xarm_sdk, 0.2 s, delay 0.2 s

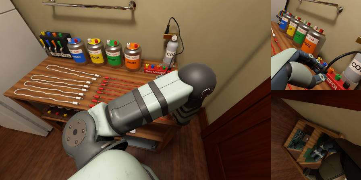R 167 -506 164, -65 39 -66, -12 -90 -41, 26, tips 13 20 104, 20 58 105, 5 59 105, -8 34 56. L 529 326 127, 91 36 -22, 36 -93 -4, 10, tips 13 -29 104, 20 -51 106, 6 -51 106, -8 -37 47. Base. Head 52 50. Camera 103 57 582, 40 51 -77, 78 -62 0
right.set_servo_cartesian([166.8, -505.9, 164.2, -147.8, 39.2, 14.0])
right.set_gripper_position(272)
right.move_thumb(12.7, 20.1, 104.3)
right.move_index(19.9, 58.4, 105.3)
right.move_middle(5.1, 58.6, 105.5)
right.move_ring(-8.4, 33.8, 55.7)
left.set_servo_cartesian([528.8, 325.8, 126.5, -168.8, -76.9, 10.2])
left.set_gripper_position(101)
left.move_thumb(13.2, -28.8, 104.3)
left.move_index(20.2, -51.0, 105.5)
left.move_middle(5.9, -50.9, 105.6)
left.move_ring(-8.4, -36.6, 46.9)
base.move(0.0, 0.0, 0.0)
head.move(51.6, 50.0)

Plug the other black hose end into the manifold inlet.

right.set_servo_cartesian([166.1, -505.5, 164.6, -147.9, 39.3, 13.9])
right.set_gripper_position(274)
right.move_thumb(12.5, 20.0, 104.4)
right.move_index(20.1, 58.2, 105.5)
right.move_middle(5.1, 58.8, 105.5)
right.move_ring(-8.4, 33.7, 55.4)
left.set_servo_cartesian([528.0, 326.2, 126.9, -169.1, -77.0, 10.4])
left.set_gripper_position(0)
left.move_thumb(16.7, -51.3, 94.5)
left.move_index(17.7, -39.4, 101.4)
left.move_middle(4.8, -40.0, 100.3)
base.move(3.5, -70.9, -4.6)
